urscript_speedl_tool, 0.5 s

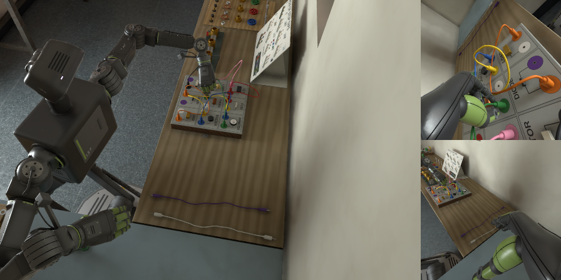R -271 869 363, -17 87 47, 94 -1 35, 96, tips 15 -12 123, 21 106 124, 4 106 125, -13 107 122, -28 104 102. L 13 1168 1127, 23 97 0, -1 0 100, 4, tips 15 -33 124, 16 -59 125, 7 -43 69, -10 -40 62, -22 -40 55. Base. Camera 1247, 2 81 59, 100 -2 0

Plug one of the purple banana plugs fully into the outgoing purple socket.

speedl(in_tool([0.001, 0.000, 0.000, 0.00, 0.00, 0.00]), a=5) # right
rq_move(0) # right
set_thumb([0.000, 0.000, 0.000]) # right
set_index([0.000, 0.000, 0.000]) # right
set_middle([0.000, 0.000, 0.000]) # right
set_ring([0.000, 0.000, 0.000]) # right
set_little([0.000, 0.000, 0.000]) # right
speedl(in_tool([0.018, -0.021, -0.112, 0.01, 0.12, 0.02]), a=5) # left
rq_move(217) # left
set_thumb([0.000, 0.003, -0.001]) # left
set_index([0.000, -0.004, -0.001]) # left
set_middle([-0.001, 0.000, 0.007]) # left
set_ring([0.000, 0.000, 0.003]) # left
set_little([0.000, 0.001, 0.006]) # left
set_base([0.000, 0.000, 0.000])
